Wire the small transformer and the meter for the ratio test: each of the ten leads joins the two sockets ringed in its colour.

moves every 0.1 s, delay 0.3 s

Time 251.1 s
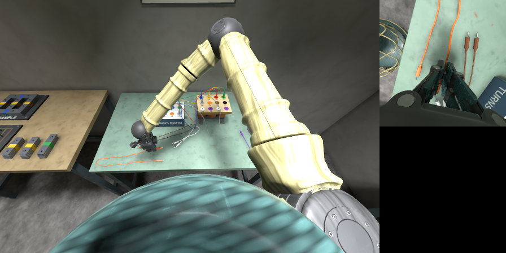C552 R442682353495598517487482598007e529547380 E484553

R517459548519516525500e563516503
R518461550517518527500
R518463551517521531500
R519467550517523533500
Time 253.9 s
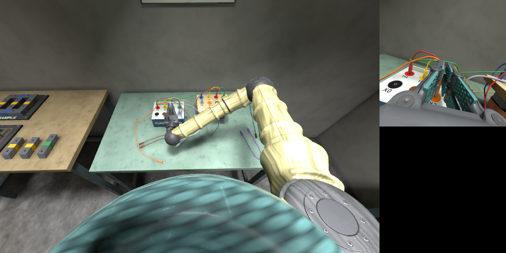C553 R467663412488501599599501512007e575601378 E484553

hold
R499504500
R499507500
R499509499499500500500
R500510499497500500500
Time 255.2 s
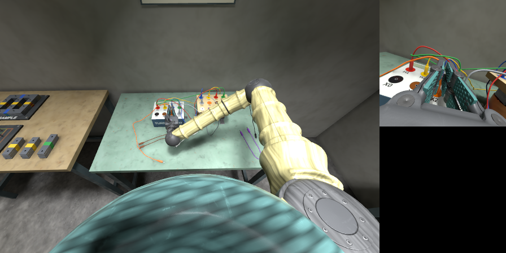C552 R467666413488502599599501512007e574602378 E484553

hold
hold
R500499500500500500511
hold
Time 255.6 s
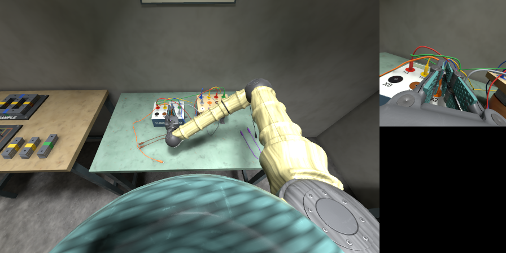C553 R467665412488501599599500512007e574602378 E484553

hold
hold
hold
hold
hold
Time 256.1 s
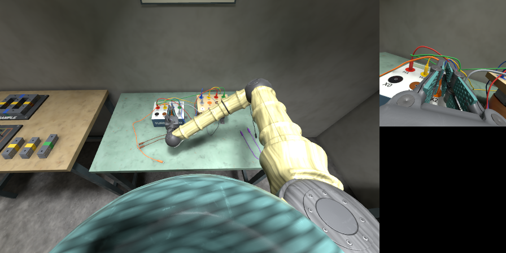C553 R467666412488501599599500512007e574602378 E484553

R499500499
R500500495
R501499488
R503497477
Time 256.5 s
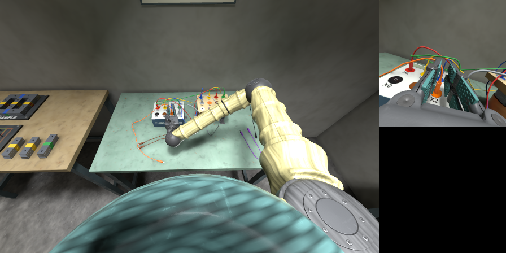C553 R467665412488501599599501512018e574602378 E484553

R504494464
R504490459497498500500
R502485462492493499500
R498488470484487496508
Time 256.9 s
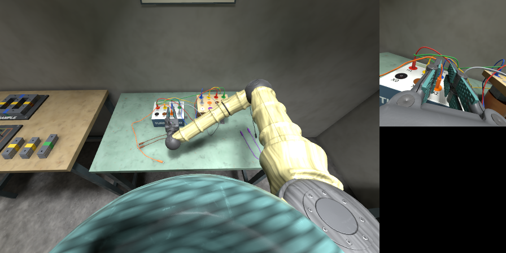C553 R468664402488501599599501512018e574603377 E484553

R493498474474480492500e532458499
R487508471470476486514
R481513463471476480500
R477515457475478474506
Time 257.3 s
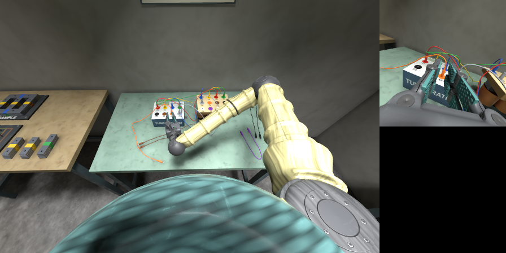C553 R468660389474520595597500526024e580598377 E484553

R474515455480479470500
R474516455482479468506
R476516455483480468500
R477516457482480470500
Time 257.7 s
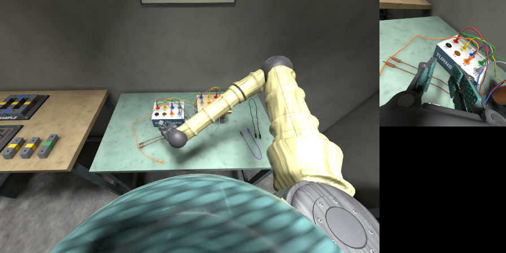C553 R460666373461563567580487558039e582578379 E484553

R478517459480481472500
R480519462476483476500e446485497
R482521466472485482500e465504498
R486521473475490489500
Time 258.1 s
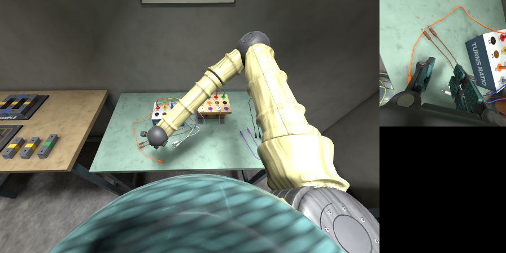C553 R449675353484593534546476586045e546556383 E484553

R490520483485497495500
R494518490493501498500
R497514496
R499510499499501500500
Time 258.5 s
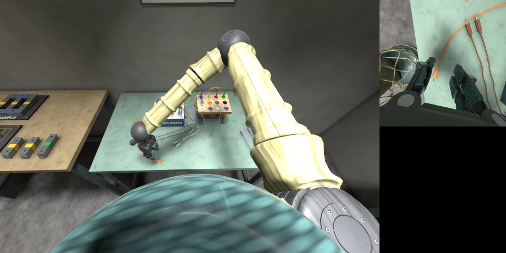C553 R443682341499600504530497595045e536558382 E484553

hold
hold
hold
hold
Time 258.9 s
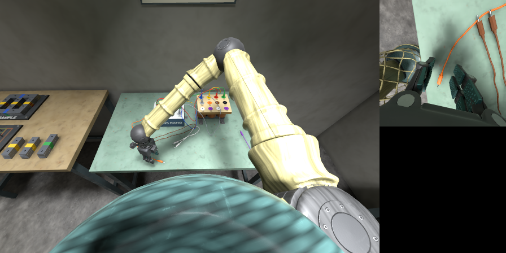C553 R442688340500600500531500595045e534564382 E484553

R502506501500500500471
R503512502501499501500
R503515501
R501514500
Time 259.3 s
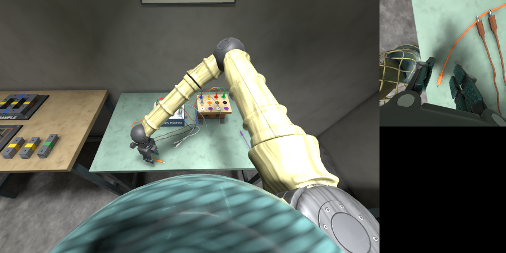C552 R442688340500600500531500595045e534564383 E484553

R500513500
R500512500
R500510500
R500507500
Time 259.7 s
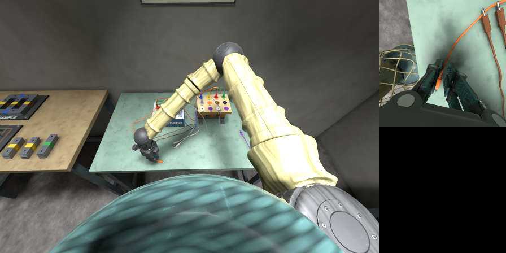C553 R443695341499600500530500595016e533568383 E484553

hold
R500503500500500500492
R500503500500500500492
R500503500500500500492
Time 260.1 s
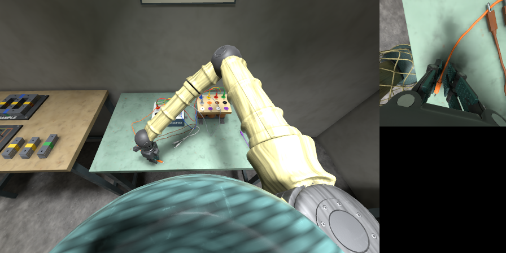C552 R443697341499600500530500595016e532570383 E484553

R500502500500500500493
hold
hold
hold
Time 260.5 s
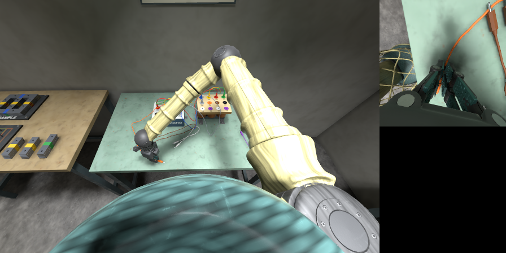C552 R443698341500600500530500595007e532570383 E484553

hold
R500496500
R502488501
R509478507503500500500
R518470514506500500500
R527465523512499501500e526465499
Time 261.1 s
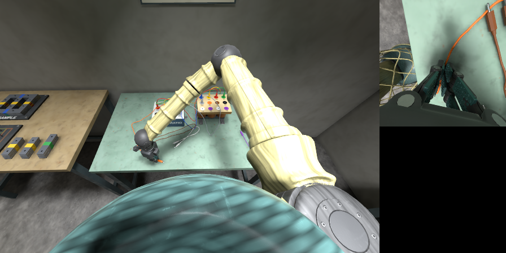C553 R444695341500600500530500595006e533568383 E484553

R534462532518500501500e529460497
R536460537521504502500e531461495
R533459539522508503500e531465494
R528458540522511505500e530471493
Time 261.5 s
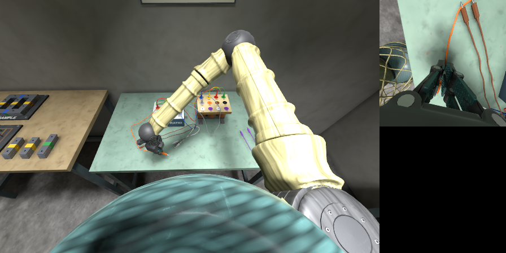C553 R453683349498599514530487595006e540558383 E484553

R525457542522512506500e530475493
R525457542522513508500
R526457543522514511500
R529459542521514512500
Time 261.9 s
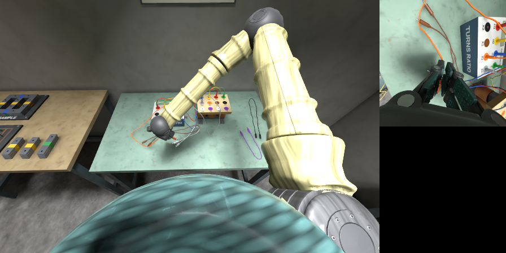C553 R468663368496588548545459579006e559540379 E484553

R533461541520513513500
R539464540520513514500
R543469537519512515500
R546472537518511516500
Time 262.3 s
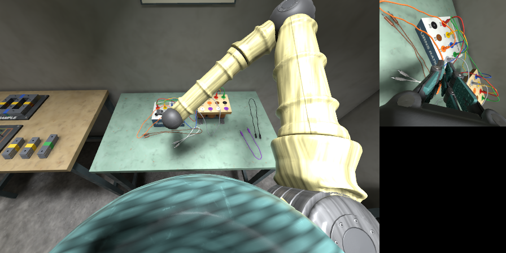C553 R479647384494571570564449557006e571536376 E484553

R549475537518510517500
R552479535519510518500
R552484534520509520500
R550493534521508521500
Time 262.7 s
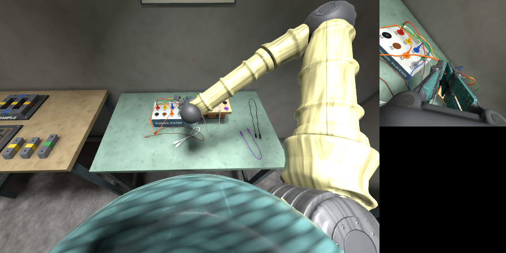C553 R497633400494548587583454531006e595537369 E484553

R548502533521507523500
R541516529519506524500
R532526522515504521500
R519532514508502513500
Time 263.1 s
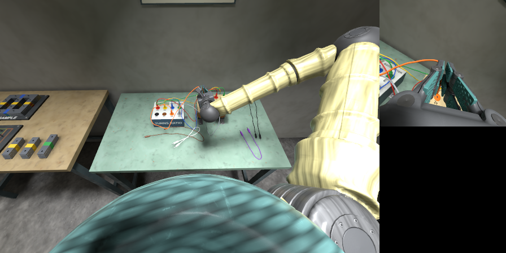C552 R519628415496519598597477509006e620548359 E484553

R508531506
R502524501501500500500
R500516500
R499508500
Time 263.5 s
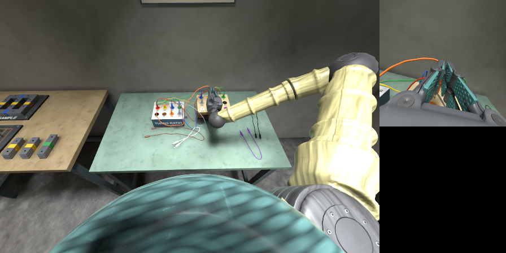C553 R531640423498501600600501502006e627566356 E484553

R500502500
hold
hold
hold
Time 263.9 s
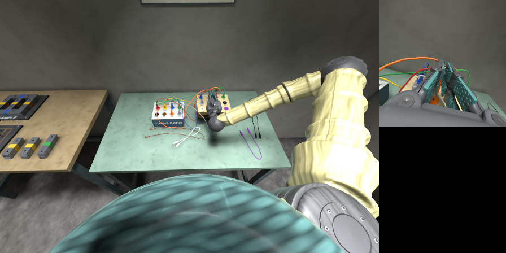C553 R531645423498500600600501502006e626569358 E484553

hold
R499504501
R498507501499500500500
R498506501
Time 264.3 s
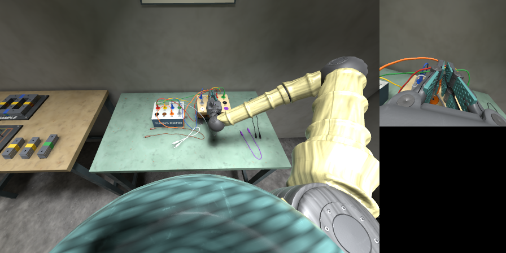C553 R531645423498500600600500502006e626569358 E484553

R499504500
R499504499
R499505499
hold
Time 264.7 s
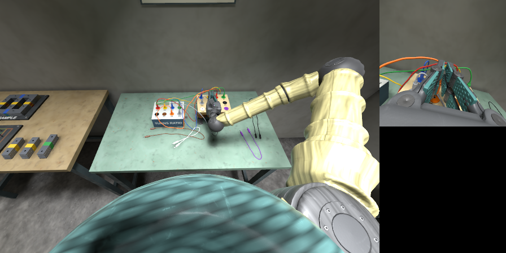C553 R531647424498501600600501502006e625570359 E484553

hold
hold
R500504500
R499507500
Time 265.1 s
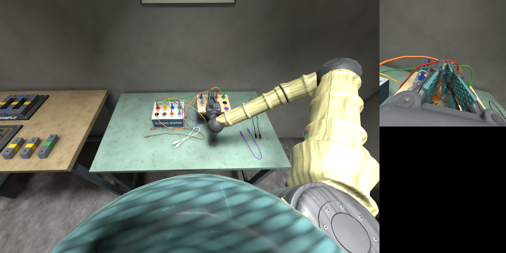C553 R531648424498501600600500502006e624570359 E484553

R499509500
R499510500498500500500
R500511500497500500500
R500513500496500500500
hold
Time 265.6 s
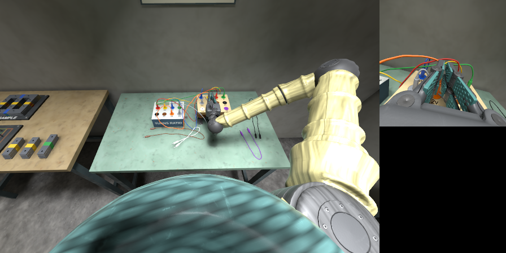C552 R531650424498500600600500502006e623572360 E484553

hold
hold
R500507500498500500500
R500504500499500500500
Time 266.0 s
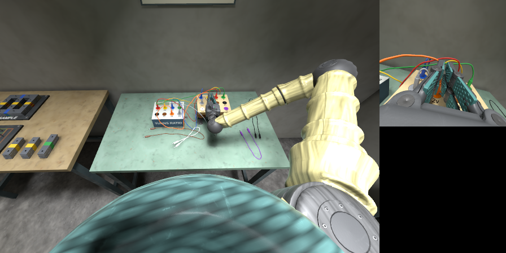C552 R531651424498501600600500502006e623572361 E484553

R499508500497500500500
R499512500496499500500
R499513500496499500500
hold
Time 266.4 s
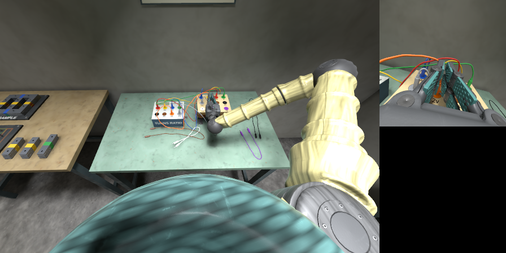C552 R530650424499501600600500501006e623572361 E484553

hold
R500507500497500500500
R500502500499500501500
R500501500
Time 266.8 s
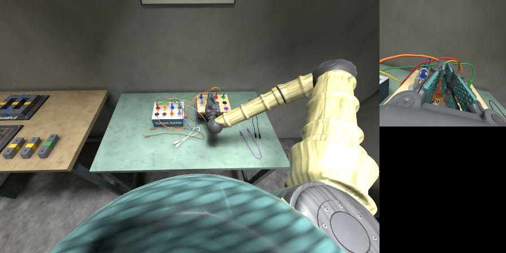C552 R530650424498501600600500502006e622572361 E484553

R499501500500499500500
hold
hold
R500501501
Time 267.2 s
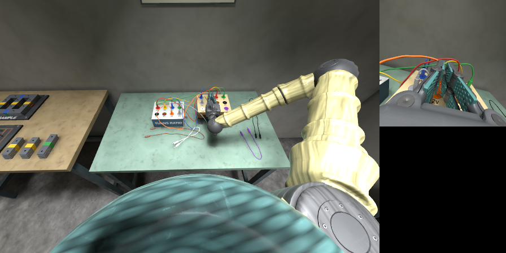C552 R530650424498500600600500502006e623572360 E484553

R501500501499500500513
hold
hold
hold
R499501500
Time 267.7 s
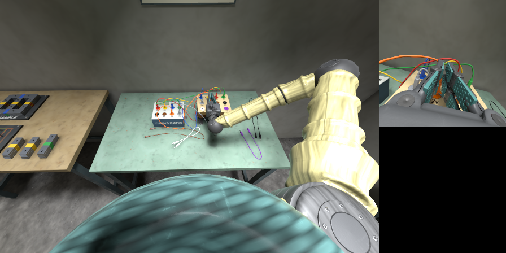C553 R531650424498501600600500502019e624571360 E484553

R499506501499500500500
R500510503
R500508502499500500500
hold
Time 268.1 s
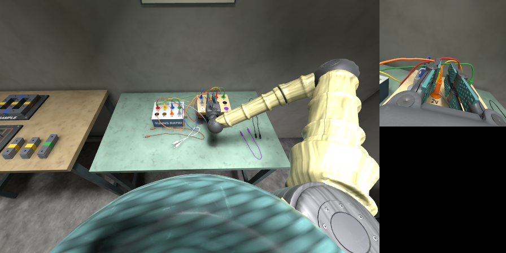C553 R531651424498502600600500502019e623572360 E484553

hold
R500499500500500500481
R500500500
hold
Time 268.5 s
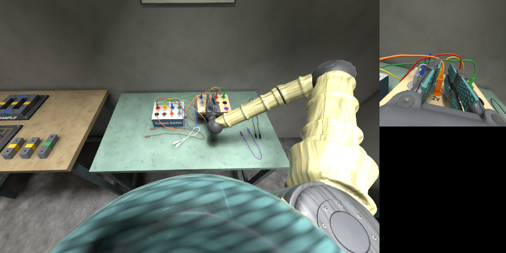C553 R531653424498502600600500502019e623573360 E484553

hold
hold
hold
hold
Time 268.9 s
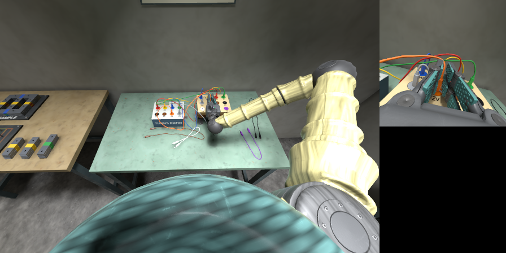C553 R531653425498502600600500502010e623573360 E484553

hold
hold
R499498500
R499495500
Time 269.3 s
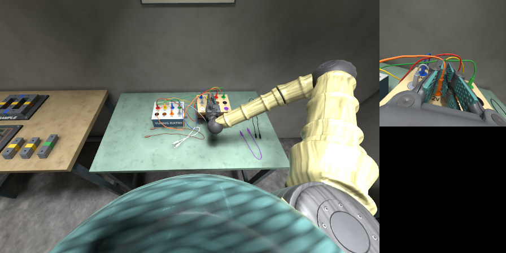C553 R531653425498502600600500502010e623573360 E484553

R499491500
R500488499
R499489499
R499493500
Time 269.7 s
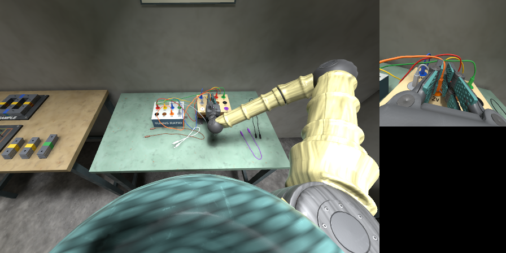C553 R531651424498503600600500502010e623571359 E484553

hold
hold
hold
hold
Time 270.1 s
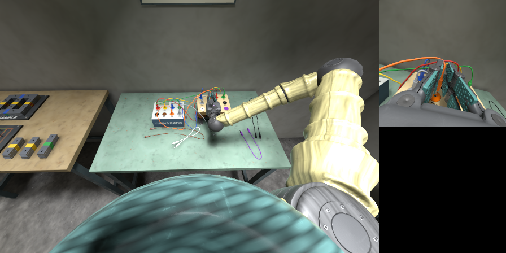C553 R531648425498502600600500502010e625570359 E484553

hold
hold
hold
hold
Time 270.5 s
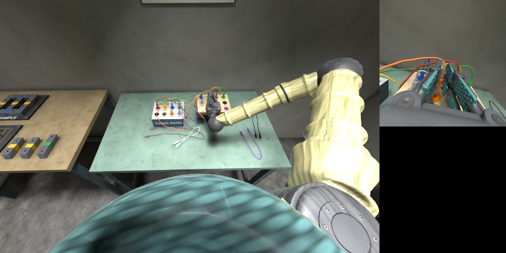C553 R531648425498502600600500502010e624570359 E484553

hold
hold
hold
hold
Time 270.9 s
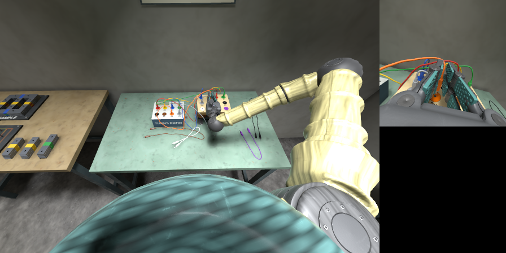C553 R531648425498502600600500502010e624570359 E484553

hold
hold
hold
hold
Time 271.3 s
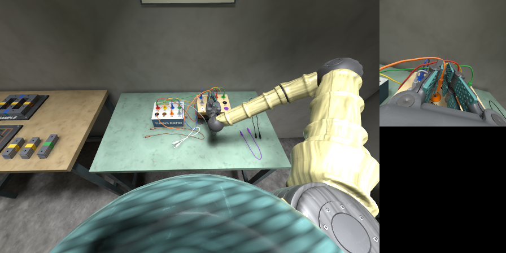C553 R531648425498502600600500502010e624570359 E484553

hold
hold
hold
R498499494
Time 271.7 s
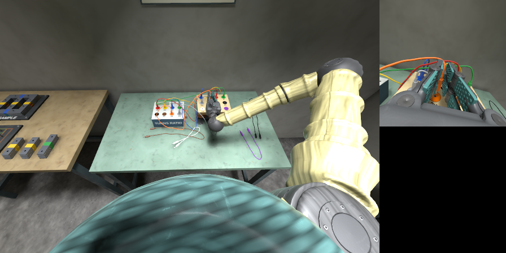C553 R531648425498502600600500502010e624570359 E484553

R497499489
R497501486
R497503487
R498503493
R499503501
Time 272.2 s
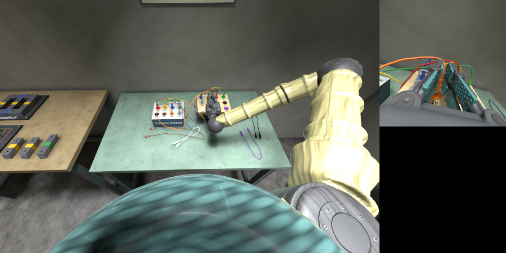C553 R530648422498503600600500502010e624570359 E484553

R501502507
R502501511
R503500511
R502499509
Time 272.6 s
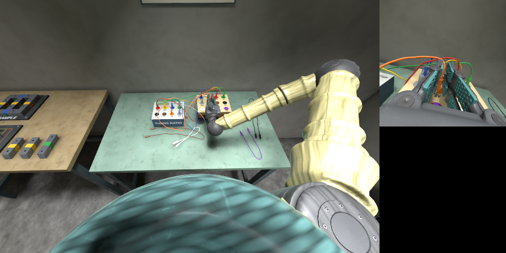C553 R530650419498502600600500502010e624572359 E484553

R501499505
R500500502
hold
R500501500
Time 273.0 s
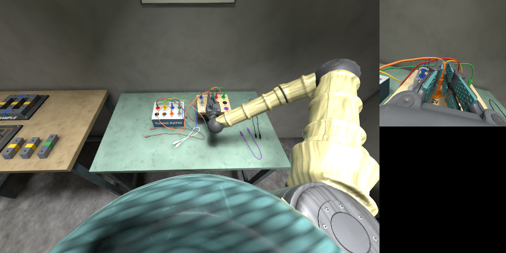C553 R531650424498502600600500502010e624571359 E484553

R500502500
R499504500
hold
hold
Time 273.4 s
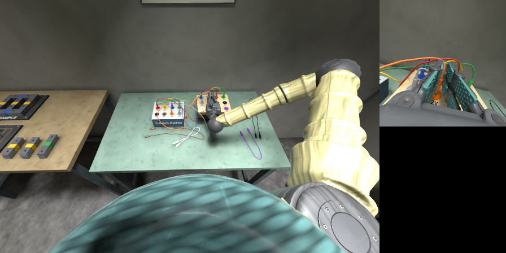C553 R531650425498502600600500502010e624571359 E484553

hold
hold
R500505500
R500509500
R500508500
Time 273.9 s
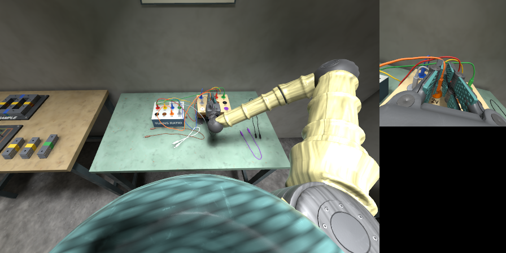C553 R531651425498502600600500502010e623572360 E484553

hold
hold
hold
R500501500
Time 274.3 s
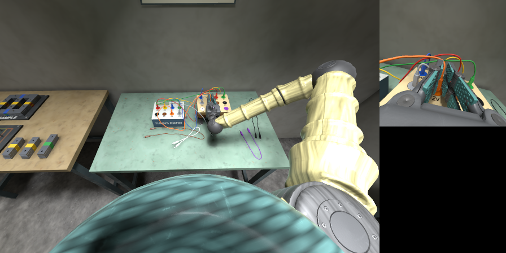C552 R531653425498502600600500502010e623573361 E484553

R500499500499500500510
R500499500499500500509
hold
hold
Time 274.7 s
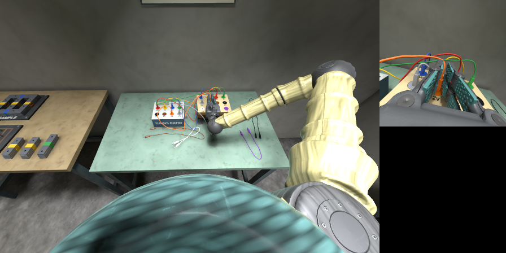C552 R531653425498502600600500502010e623573360 E484553

R499498500
R499493502495500500500
R499487503491500500500
R499489501494500500500
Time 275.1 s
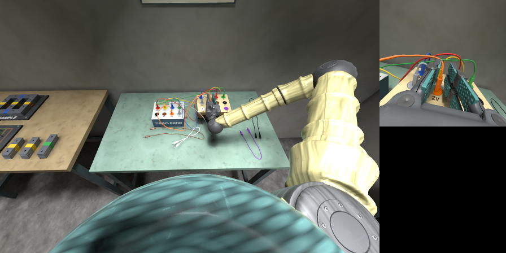C553 R531653425498503600600500502019e623572360 E484553

hold
hold
R500500501500500500481
hold
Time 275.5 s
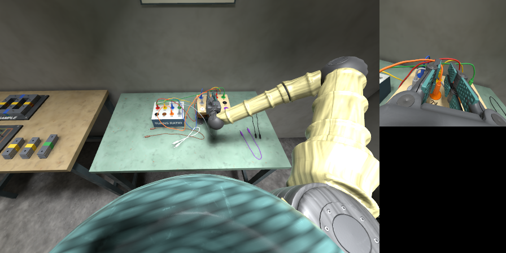C552 R531649425498511599600501502019e626568358 E484553

hold
hold
hold
hold
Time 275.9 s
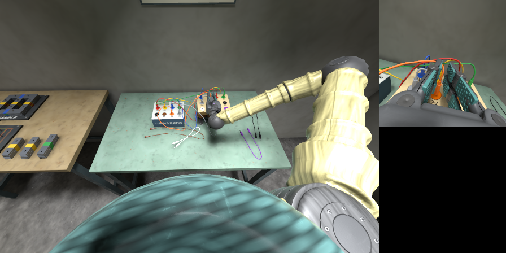C553 R531650425498511599600501502006e626568358 E484553

hold
hold
R499500500
R499503500499500500500
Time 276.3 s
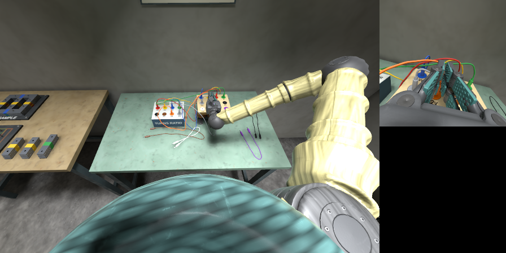C553 R531650425498511599600501502005e626568358 E484553

R500507500498500500500
R500510500
R500510499497500500500
R500510499
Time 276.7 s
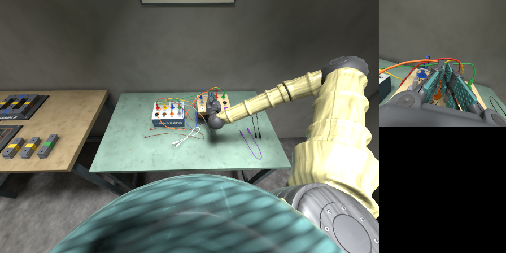C552 R531650426498512599600501502005e626568358 E484553

hold
R500510500
hold
hold
